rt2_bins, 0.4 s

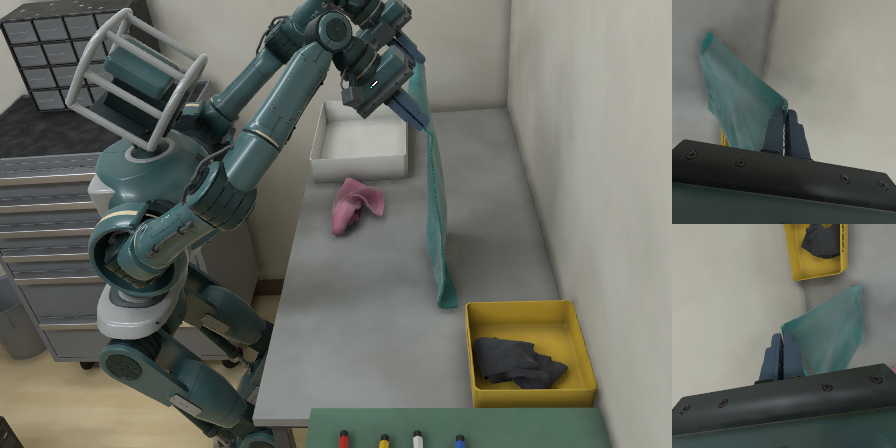R 578 -138 1268, 65 -1 -76, -76 0 -65, 3. L 579 119 1269, 65 0 -76, 76 0 65, 4. Base. Camera 574 -1109 1769, -13 80 -58, 99 8 -12

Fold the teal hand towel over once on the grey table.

0 71 129 100 128 146 127 255 71 127 101 126 145 128 255 128 128 128
